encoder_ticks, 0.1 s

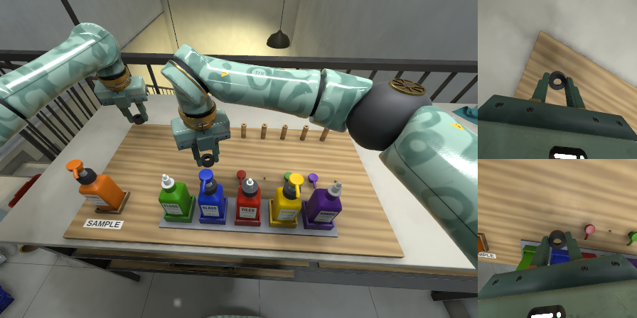R joints 100 -5 -87 75 -131 112 22, 489 91 102, 1 0 -100, 36 -93 0, 31. L joints 91 40 -70 68 109 -113 -103, 649 326 97, 13 4 -99, 25 -97 0, 31. Torso joints 235. Base. Head 2 50. Camera 189 3 464, 64 2 -77, 4 -100 0
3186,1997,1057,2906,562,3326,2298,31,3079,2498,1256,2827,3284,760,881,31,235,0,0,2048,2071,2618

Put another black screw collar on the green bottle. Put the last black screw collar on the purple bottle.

3253,2111,1054,3069,633,3345,2107,22,3114,2552,1230,3000,3383,688,1044,22,235,0,0,2048,2071,2618
